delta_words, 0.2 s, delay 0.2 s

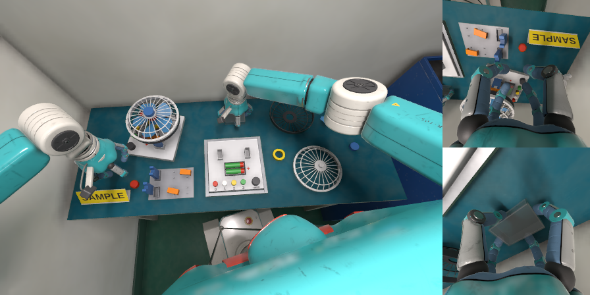R 39 673 402, 0 100 5, -16 -5 99, 46, tips 0 -30 121, 42 0 123, 0 30 121, -42 0 123. L -289 513 157, 0 100 0, -60 0 -80, 35, tips 0 25 123, 24 0 124, 0 -24 123, -24 0 124. Base. Camera 694, -2 93 38, 100 2 0

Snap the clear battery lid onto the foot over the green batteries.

R up 10 close 15t500524488i451500475m500464478r549500475 L open 1t500500501i500500500m500500500r500500500 B500500500
